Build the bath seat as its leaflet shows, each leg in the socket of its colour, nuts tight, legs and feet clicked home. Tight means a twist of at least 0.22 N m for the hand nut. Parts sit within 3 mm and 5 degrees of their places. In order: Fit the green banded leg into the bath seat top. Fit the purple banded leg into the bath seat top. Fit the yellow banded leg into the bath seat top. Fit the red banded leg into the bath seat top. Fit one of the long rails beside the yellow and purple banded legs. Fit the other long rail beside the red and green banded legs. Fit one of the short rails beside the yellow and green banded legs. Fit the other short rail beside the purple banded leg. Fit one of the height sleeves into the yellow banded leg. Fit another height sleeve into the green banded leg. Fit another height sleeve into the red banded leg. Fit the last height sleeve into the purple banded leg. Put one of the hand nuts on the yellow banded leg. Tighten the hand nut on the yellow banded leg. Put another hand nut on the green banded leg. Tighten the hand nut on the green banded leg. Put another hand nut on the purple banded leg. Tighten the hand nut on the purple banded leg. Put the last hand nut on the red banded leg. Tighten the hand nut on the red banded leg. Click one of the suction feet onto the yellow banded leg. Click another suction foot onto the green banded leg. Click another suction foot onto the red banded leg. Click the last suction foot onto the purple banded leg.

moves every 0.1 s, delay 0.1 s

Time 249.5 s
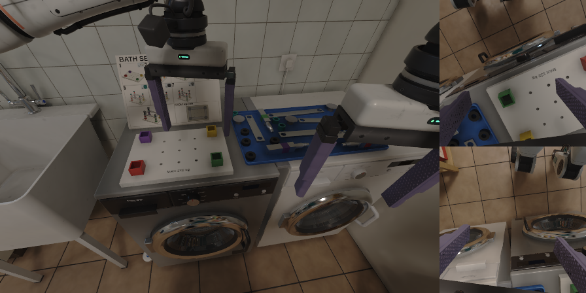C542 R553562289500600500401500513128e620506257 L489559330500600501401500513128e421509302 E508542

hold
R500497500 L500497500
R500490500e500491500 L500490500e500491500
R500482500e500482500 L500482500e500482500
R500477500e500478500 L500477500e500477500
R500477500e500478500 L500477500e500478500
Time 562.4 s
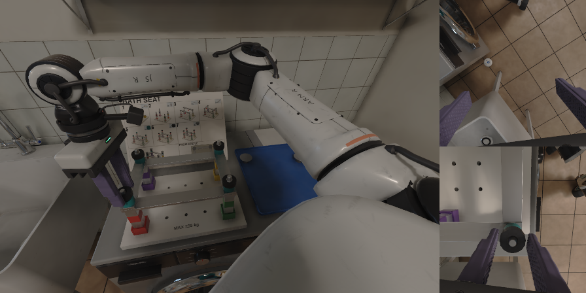C537 R445585315500600500502500400044e516521337 L401561243499600500473500404128e391515172 E454537

hold
hold
hold
hold
hold
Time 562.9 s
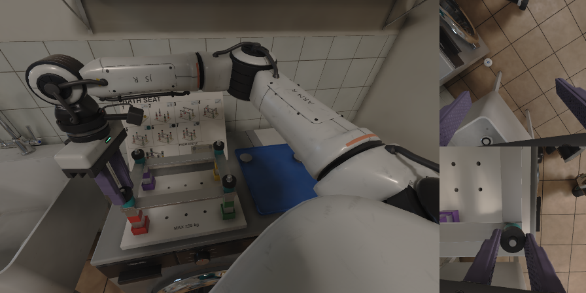C537 R444585315500600500502500400036e516521337 L401561243499600500473500404128e391515172 E454537

R500500500500508500500
R500500500500529500493
R500500500500548500500
R500500500500554500504e501492498
R500500500500555500500
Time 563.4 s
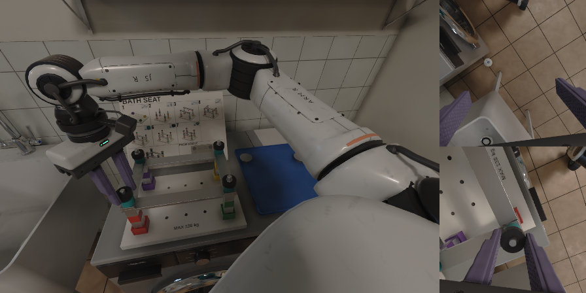C537 R444585315500600500436500423036e516519337 L401561243500600500473500404128e391515172 E454537

R500500500500555500500
R500500500500555500500
R500500500500555500500e501492498
R500500500500555500500
R500500500500555500500
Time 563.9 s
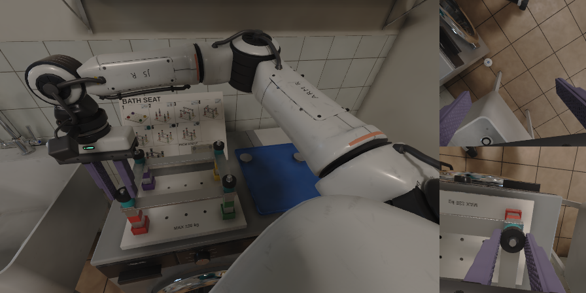C537 R444585315500600500401500516036e517515336 L401561243499600500473500404128e391515172 E454537

R500500500500555500500e502491497
R500500500500555500500
R500500500500555500500
R500500500500555500500
R500500500500555500500e501489496
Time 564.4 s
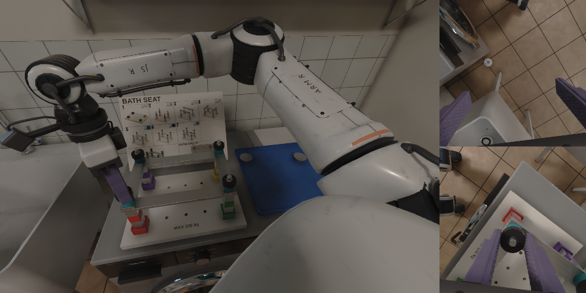C537 R444585315500600500455500589036e517511334 L401560243500600500473500404128e391515172 E454537

R500500500500555500500
R500500500500555500500
R500500500500555500500
R500500500500555500500e500488494
R500500500500555500500
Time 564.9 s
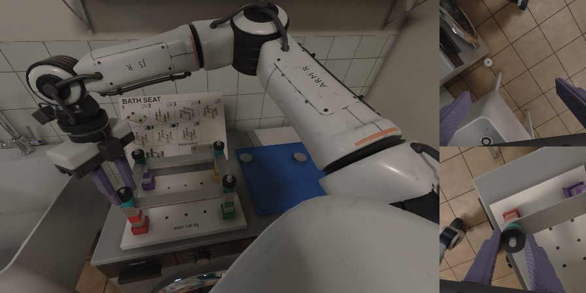C537 R444586315500600500554500584036e517505331 L401561243499600500473500404128e391515172 E454537

R500500500500555500500
R500500500500555500500
R500500500500555500500
R500500500500555500500e498486490
R500500500500555500500
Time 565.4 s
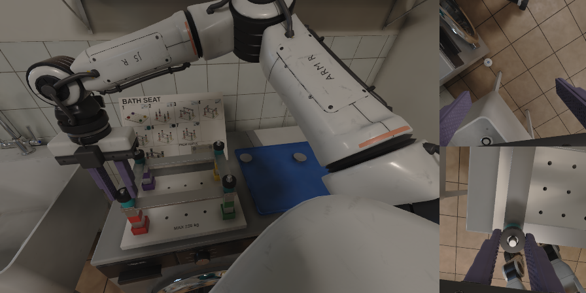C537 R445586315500600500600500496036e516499327 L401561243499600500473500404128e391515172 E454537

R500500500500555500500
R500500500500555500500
R500500500500555500500
R500500500500552500500
R500500500500544500500e496487486
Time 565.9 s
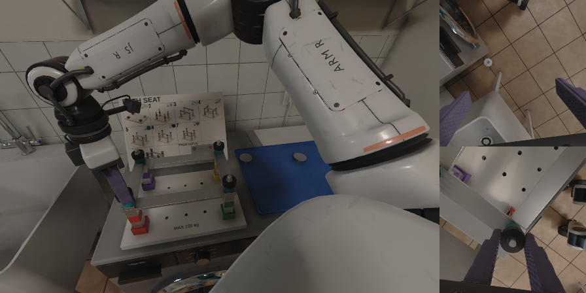C537 R445586315500600500548500412036e515492321 L401561243499600500473500404128e391515172 E454537

R500500499500538499500e490477469
R500500499500531500500e486472457
R500500500500517500500e490482470
hold
hold
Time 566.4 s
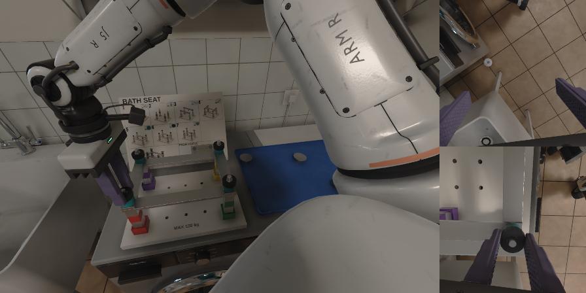C537 R445586315500600500506500400036e511483308 L401561243499600500473500404128e391515172 E454537

hold
R500500500500500500510
R500500500500500500508
hold
hold
R500500500500492500500
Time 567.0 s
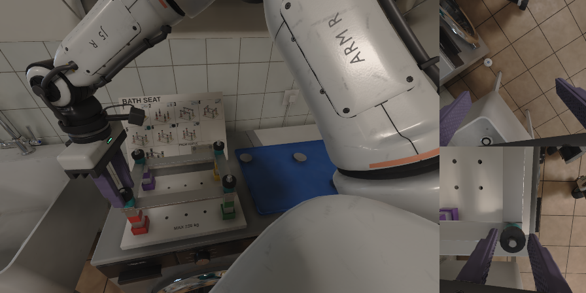C537 R445586315500600500506500400044e511483308 L401561243499600500473500404128e391515172 E454537

R500500500500472500500
R500500500500455500500e507513521
R500500500500449500500e510523533
R500500500500448500500e511529537
R500500501500449500500
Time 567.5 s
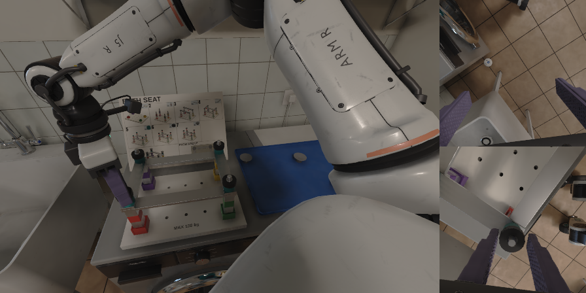C537 R445586315500600500574500433044e515492321 L401561243500600500473500404128e391515172 E454537

R500500501501449500500
R499500500500448501500
R500500500500448500500
R501500500500449500500
R500500499500449500500
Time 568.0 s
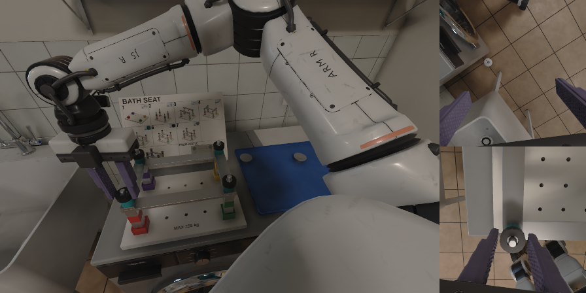C537 R445586315500600500597500524044e516500328 L401561243499600500473500404128e391515172 E454537

R500500500500448500500
R500501500500448500500
R500501500500449500500
R500500500500449500500
R500500500500448500500e501507504
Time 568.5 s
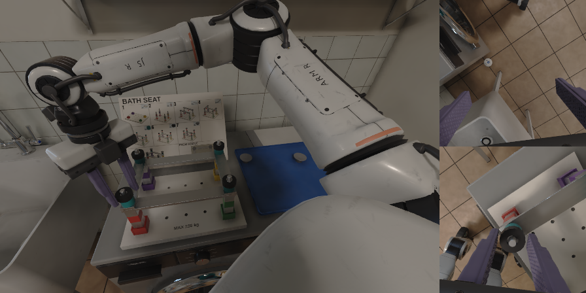C537 R445586315500600500534500594044e517507332 L401561243500600500473500404128e391515172 E454537

R500500500500448500500
R500500499500448500500
R500500500500448500500
R500500500499449500500
R500500500500449500500e500507503
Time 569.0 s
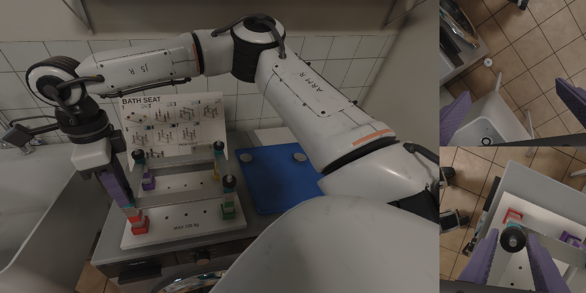C537 R445586315500600500441500581044e517512334 L401561243500600500473500404128e391515172 E454537

R500500500500448500500
R500500500500448500500
R500501500500449500500
R500500500500448500500e499505501
R500500500500448500500
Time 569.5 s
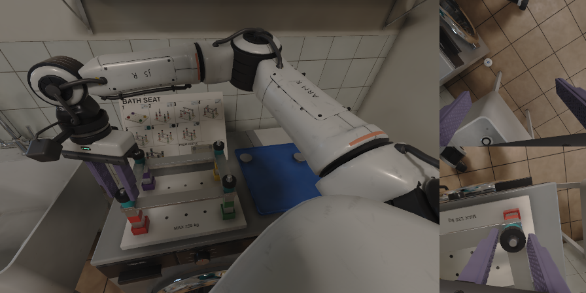C537 R445586315500600500400500495044e517516336 L401561243500600500473500404128e391515172 E454537

R500500500500448500500
R500500500500448500500
R500500500500449500500
R500500500500449500500e499503501
R500501500501448500500
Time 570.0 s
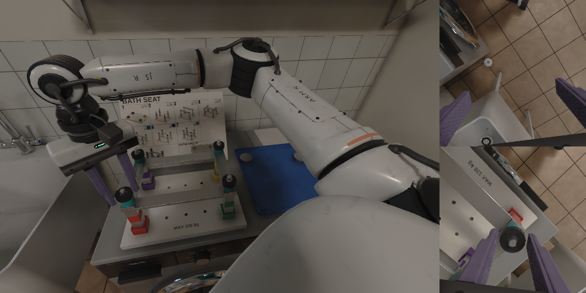C537 R445586315500600500457500410044e517520337 L401561243499600500473500404128e391515172 E454537

R500500500501448500500
R500500500500457500500
R500500501500477500500
R500500500500493500500
hold
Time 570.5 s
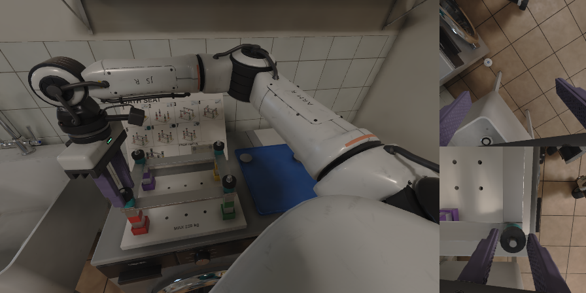C537 R445586315500600500506500400044e516522337 L401561243499600500473500404128e391515172 E454537

hold
R500500500500500500486
hold
hold
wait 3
R500500500500509500493
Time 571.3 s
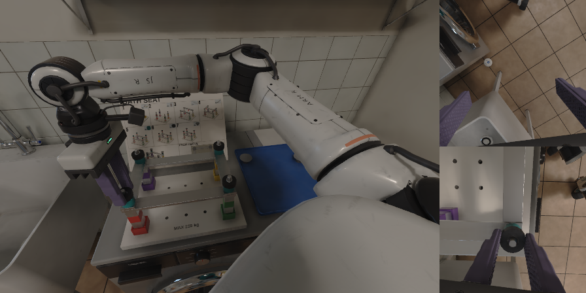C537 R444586315500600500506500400036e516522337 L401561243499600500473500404128e391515172 E454537

R500500500500530500500
R500500500500548500504e501492498
R500500500500554500500
R500500500500555500500
R500500500500555500500
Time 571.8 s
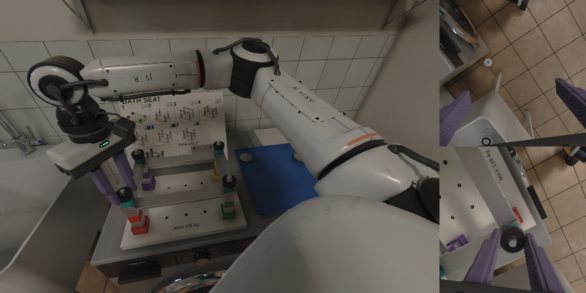C537 R444586315500600500431500428036e517519337 L401561243500600500473500404128e391515172 E454537

R500500500500555500500e501492498
R500500500500555500500
R500500500500555500500
R500500500499555500500
R500500500499555500500e501490497
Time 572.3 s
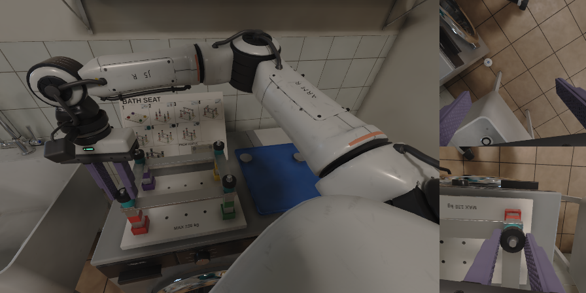C537 R444586315500600500401500513036e517515336 L401561243499600500473500404128e391515172 E454537

R500500500500555500500
R500500500500555500500
R500500500500555500500
R500500500500555500500
R500500500500555500500e499488494
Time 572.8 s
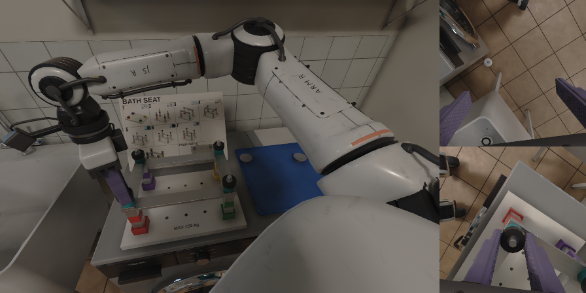C537 R444586315500600500461500592036e517511334 L401561243499600500473500404128e391515172 E454537

R500500500500555499500
R500500500500555500500
R500500500500555500500
R500500500500555500500
R500500500500555500500e499488493
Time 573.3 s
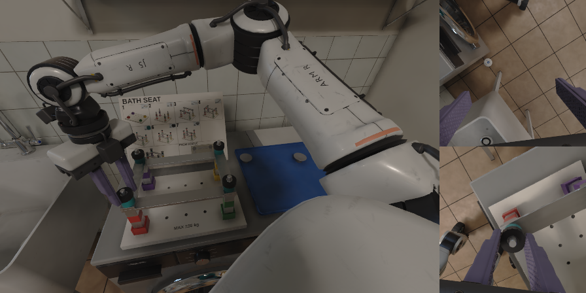C537 R444586315500600500560500580036e517505331 L401561243499600500473500404128e391515172 E454537

R500500500500555500500
R500500500500555500500
R500500500500555500500e499487491
R500500500500555500500
R500500500500555500500
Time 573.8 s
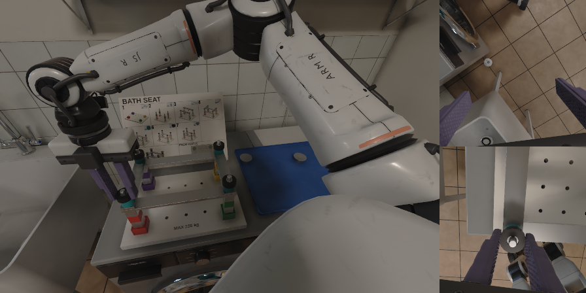C537 R445586315500600500599500489036e516498326 L401561243499600500473500404128e391515172 E454537

R500500500500555500500
R500500500500555500500
R500500500500551500500e497486486
R500500500500543500500
R500500499500536500500e495486483
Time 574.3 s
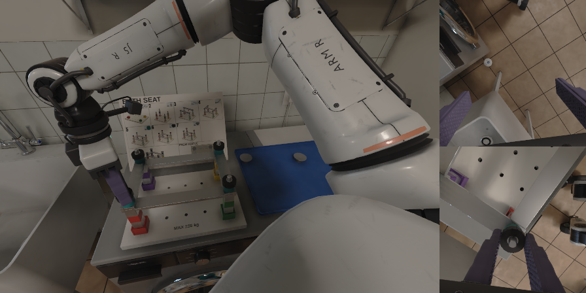C537 R445586315500600500545500410036e514491320 L401561243500600500473500404128e391515172 E454537

R500500499500531500500e489476466
R500500500500519500500e490479469
hold
hold
hold
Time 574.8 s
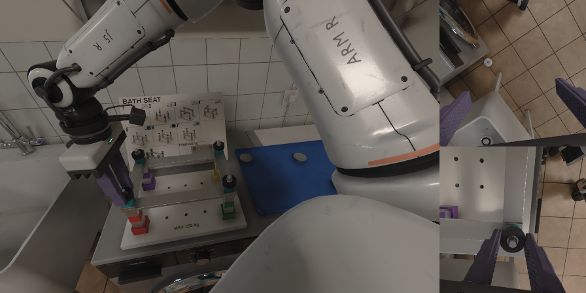C537 R445586315500600500509500400036e511484310 L401561243499600500473500404128e391515172 E454537

R500500500500500500510
R500500500500500500508
hold
hold
hold
hold
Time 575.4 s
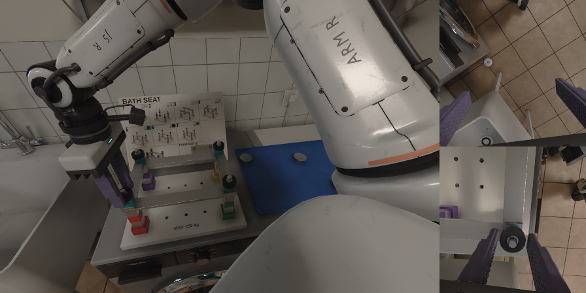C537 R445586315500600500509500400044e511484310 L401561243500600500473500404128e391515172 E454537

R500500500500496500500
R500500500500478500500
R500500500500459500500
R500500500500450500500e508518525
R500500500500448500500e510525532
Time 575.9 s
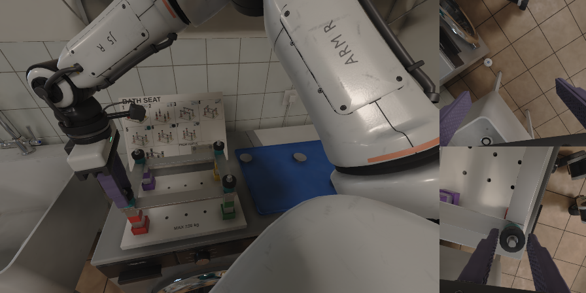C537 R445586315500600500549500413044e513489317 L401561243500600500473500404128e391515172 E454537

R500500501500449500500e509529532
R500500501500449500500
R500501500500449500500
R500500500500449501500
R500500500500448501500
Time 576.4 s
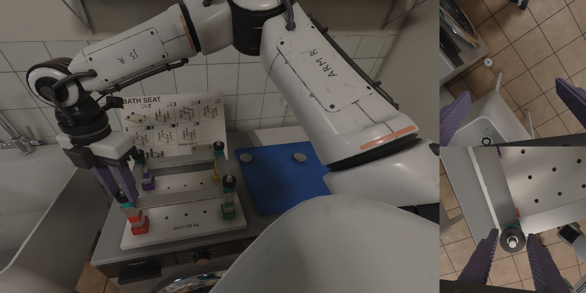C537 R445586315500600500600500492044e516500328 L401561243499600500473500404128e391515172 E454537

R500500500500448500500
R500501499500448500500
R500500500500449500500
R500500500500449500500
R500500500500448500500
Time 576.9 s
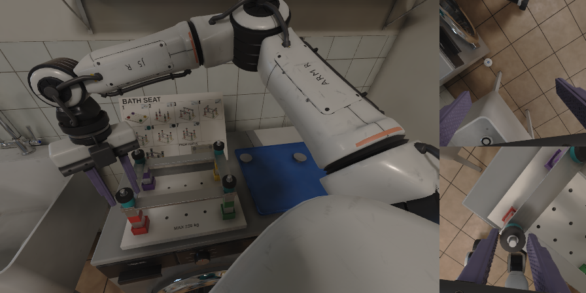C537 R445586315500600500562500578044e517507332 L401561243500600500473500404128e391515172 E454537

R500500500500448500500e501507504
R500500500500448500500
R500500500500448500500
R500501500500449500500
R500501500500449500500
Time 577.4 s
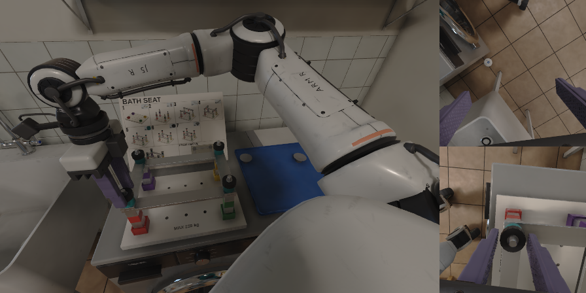C537 R445586315500600500469500595044e517512334 L401561243499600500473500404128e391515172 E454537

R500500500500448500500e501506502
R500500500500448500500
R500500500500448500500
R500500500500449500500
R500500500500449500500e500505502
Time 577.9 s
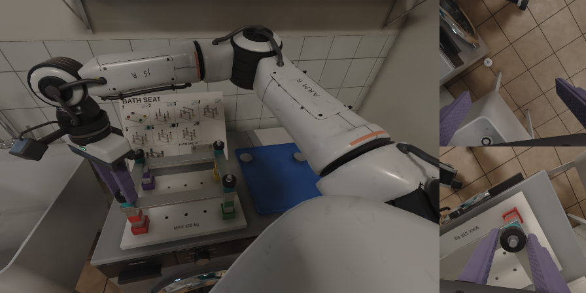C537 R445586316500600500404500527044e517516336 L401560243500600500473500404128e391515172 E454537

R500500500500448500500
R500500500500448500500
R500500499500448500500
R500500500500448500500
R500500500500449500500e498502500
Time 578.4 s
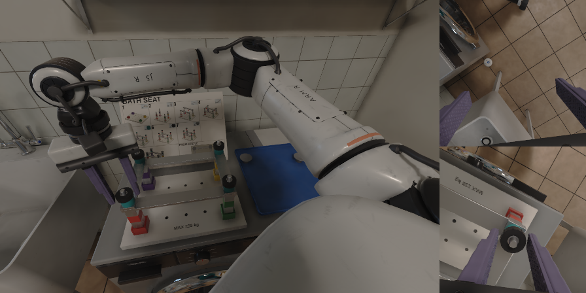C537 R445586315500600500431500428044e517520337 L401561243499600500473500404128e391515172 E454537

R500500500500449500500
R500500500501448500500
R500501500501452500500
R500500500500470500500
hold
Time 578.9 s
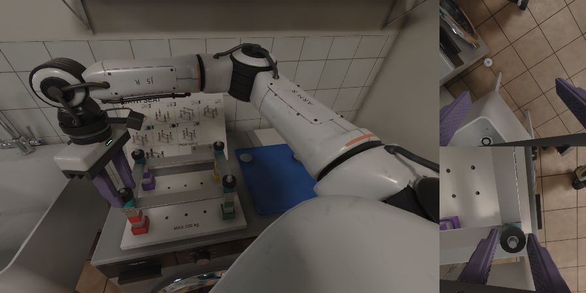C537 R445586315500600500505500400044e516522338 L401561243499600500473500404128e391515172 E454537

hold
R500500500500500500500
hold
hold
R500500500500500500486
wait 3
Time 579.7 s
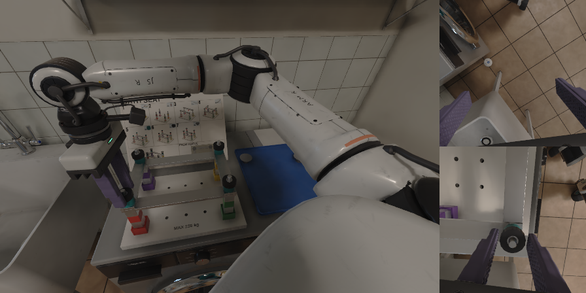C537 R445586315500600500509500400040e517522338 L401561243500600500473500404128e391515172 E454537

hold
hold
R500500500500504500500
R500500500500522500493
R500500500500541500504
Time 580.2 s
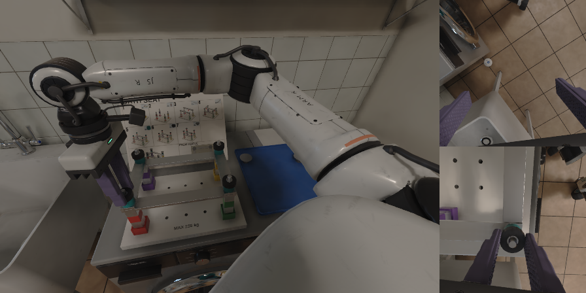C537 R445586315500600500495500400036e517522338 L401561243499600500473500404128e391515172 E454537

R500501500500550500500e500492498
R500501500500552499500
R500501500500552499500
R500501500500552500500
R500501500500552500500
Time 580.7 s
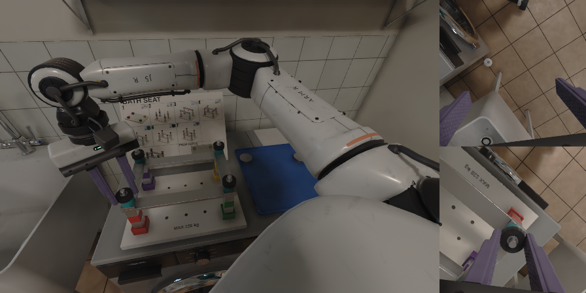C537 R445586315500600500415500447036e517519337 L401561243499600500473500404128e391515172 E454537

R500501500500552500500e501492498
R500501501500552500500
R500501501500551500500
R500501500500551500500
R501501500500552500500e501491497
